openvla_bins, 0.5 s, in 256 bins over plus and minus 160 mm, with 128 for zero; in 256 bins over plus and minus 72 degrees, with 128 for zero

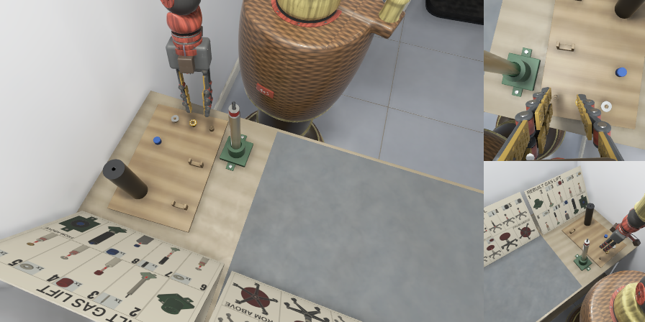R -119 -150 741, 0 63 77, -100 -7 5, 38. Camera 752, -1 -40 -92

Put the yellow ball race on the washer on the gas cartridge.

107 134 178 128 134 139 74
